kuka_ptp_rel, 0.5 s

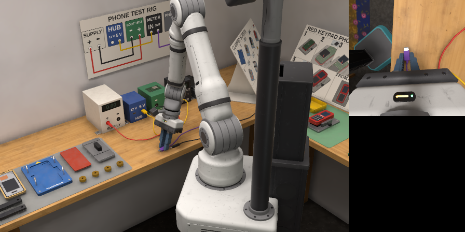R joints 53 29 136 41 29 -150, 315 -220 13, 18 29 -94, 86 -51 0, 15. Torso joints 450. Base. Camera -111 1157 976, 23 -84 -50, -97 -24 -4

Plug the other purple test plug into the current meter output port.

PTP_REL {A1 1.80, A2 -6.77, A3 -0.78, A4 -8.00, A5 6.32, A6 7.70}
GRIP(0.3)
